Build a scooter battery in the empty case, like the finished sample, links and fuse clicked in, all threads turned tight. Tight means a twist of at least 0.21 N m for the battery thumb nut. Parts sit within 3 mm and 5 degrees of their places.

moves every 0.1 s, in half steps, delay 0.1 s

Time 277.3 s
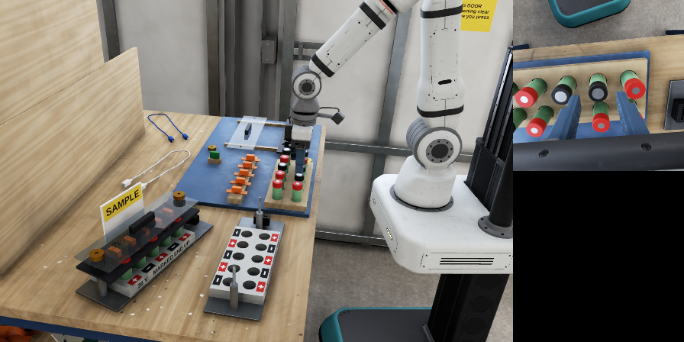C529 R532648522499600500482500402042e600524518

R500538500
R500534500
R500526500
R500512500
hold
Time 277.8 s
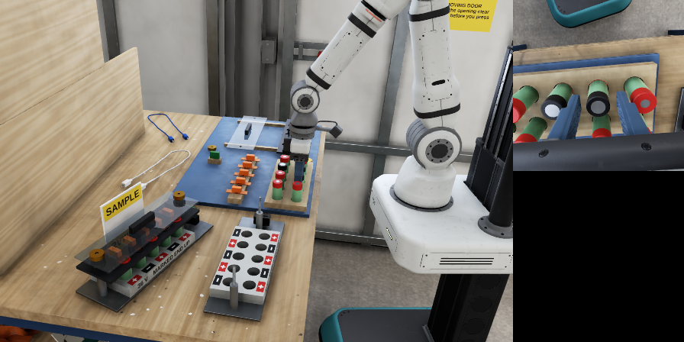C529 R531657522499600500482500402042e591526519

hold
R500500500500500500460
R500500500500500500460
R500500500500500500460
hold
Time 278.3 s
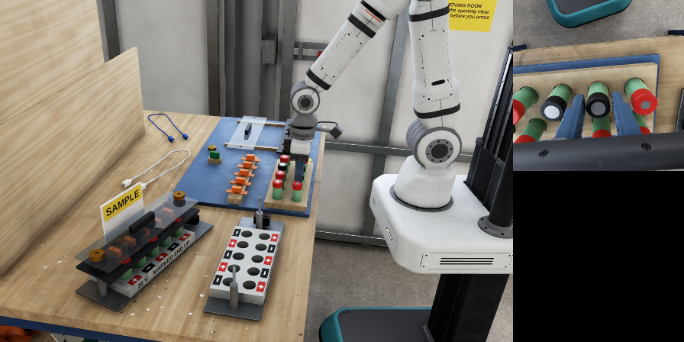C529 R532657522499600500482500402027e591526519

hold
hold
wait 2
R500476500
R500450500
R500426497
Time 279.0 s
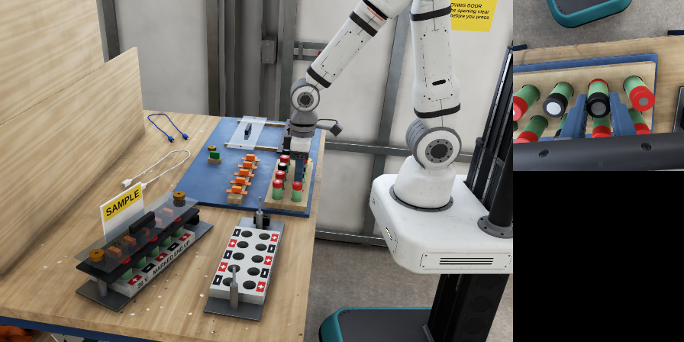C529 R531654522499600500482500402025e593526518

R496416490
R486420470
R475436444
R465466421
R457492406
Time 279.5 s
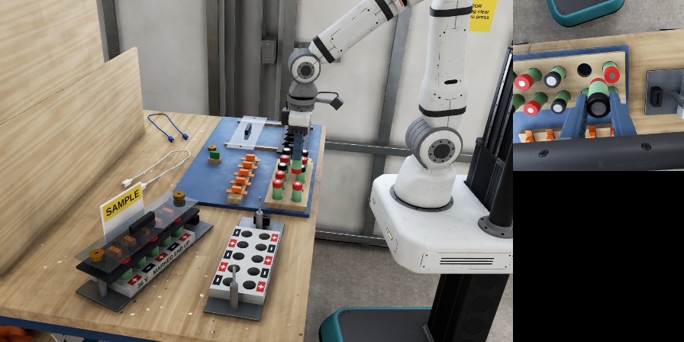C529 R528634513499600500482500402025e606524517

R454508401
R453514399
R454514398
R454514398499502501500
R453516399
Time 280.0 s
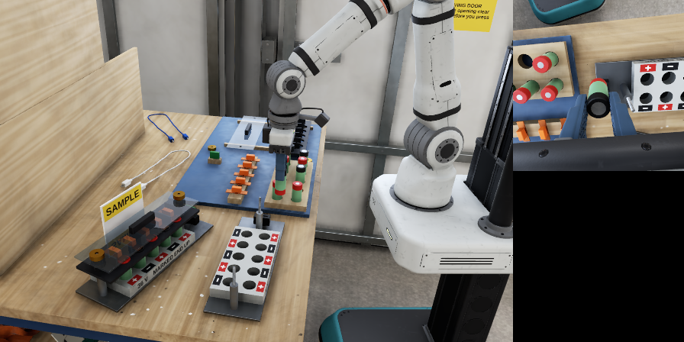C529 R516636486500600500482500402025e592526510

R454516401
R454516401
R453514399
R453514399
R453516399
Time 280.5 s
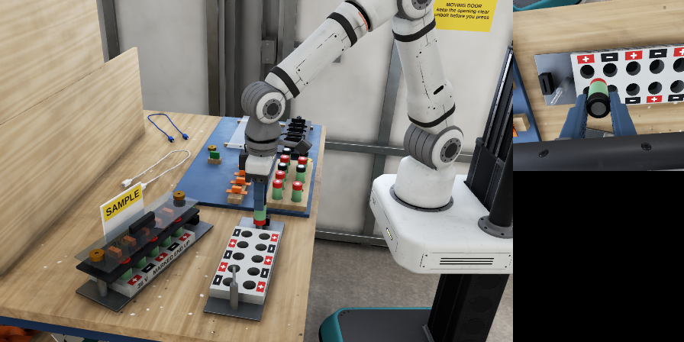C529 R503640459499600500481500402025e577533498

R454516398
R454516401499502501500
R458522408
R465528421
R475530447
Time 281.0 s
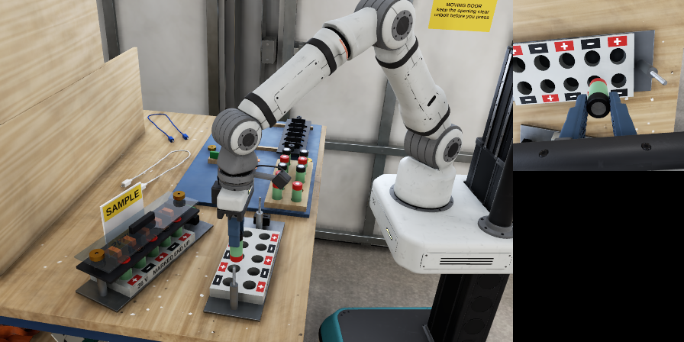C529 R492645434499600500480500402025e563545482

R485528473
R495516491
hold
R500500500
hold
R500502500
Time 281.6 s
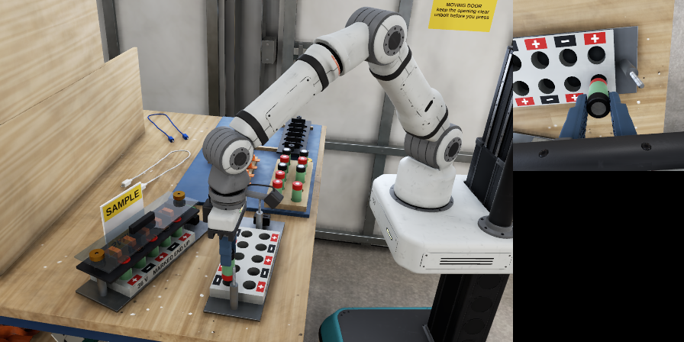C529 R489650428499600499480499402025e559551477

R503508500
R504516499
R501522499
R500526500
R500526500
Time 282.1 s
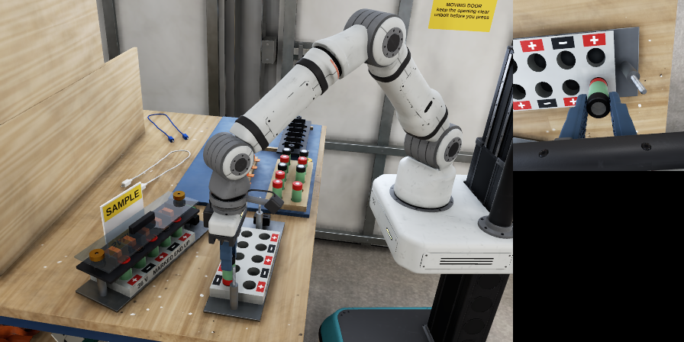C529 R490653428499600500480499402025e558552476

R500524500
R500514500
hold
hold
R500500500500500500510
R500500500500500500506
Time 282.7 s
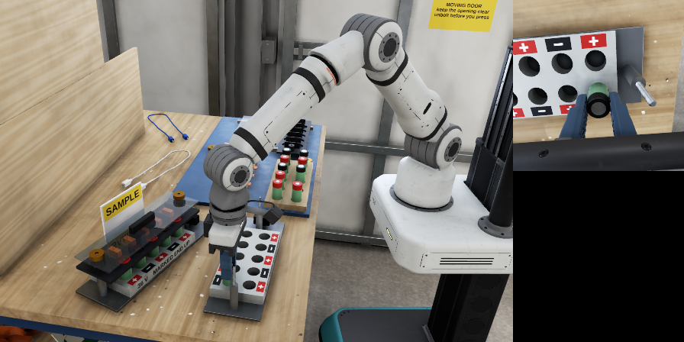C529 R490658428499600500480499402025e557554475

hold
hold
hold
hold
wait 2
R501476501
